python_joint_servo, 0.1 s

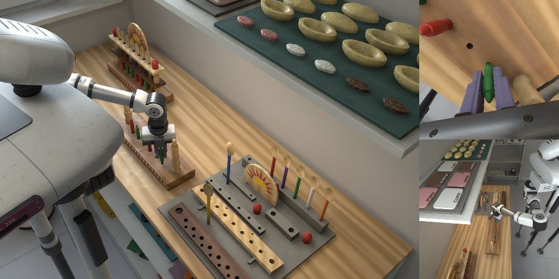R joints -82 102 99 136 88 75 80, 562 91 90, 0 0 -100, 75 -67 0, 14. Torso joints 676. Base. Camera -81 -675 1101, 55 47 -69, 65 -76 0
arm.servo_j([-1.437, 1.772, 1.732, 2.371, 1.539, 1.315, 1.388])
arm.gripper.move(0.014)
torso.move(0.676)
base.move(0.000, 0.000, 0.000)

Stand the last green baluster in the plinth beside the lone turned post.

arm.servo_j([-1.433, 1.763, 1.755, 2.368, 1.563, 1.306, 1.384])
arm.gripper.move(0.000)
